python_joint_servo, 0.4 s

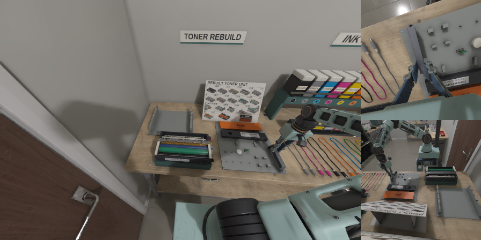R joints 82 58 58 91 -54 63 -8, 421 -383 952, 1 0 -100, 2 100 0, 19. Torso joints 420. Base. Camera 2 141 1559, 71 6 -70, 8 -100 0
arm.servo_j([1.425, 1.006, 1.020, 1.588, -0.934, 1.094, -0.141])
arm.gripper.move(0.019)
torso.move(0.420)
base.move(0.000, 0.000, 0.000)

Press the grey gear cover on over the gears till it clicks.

arm.servo_j([1.444, 0.922, 1.088, 1.665, -0.892, 1.124, -0.085])
arm.gripper.move(0.000)
